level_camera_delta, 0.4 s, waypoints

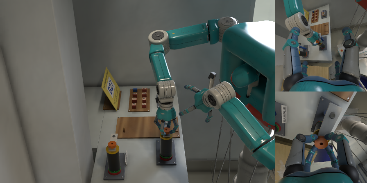R 91 937 1224, 1 100 2, 90 0 -43, 30, tips 0 -21 122, 21 0 122, 0 22 122, -22 0 123. L 196 715 1090, -21 63 75, 84 -27 46, 126, tips 0 73 123, 73 0 123, 0 -73 123, -73 0 123. Base. Camera 1091, -2 51 86, 100 4 0

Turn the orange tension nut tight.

R499497498500602503485t500511495i485499493m499484492r517499492 L500500500500500500500 B500500500
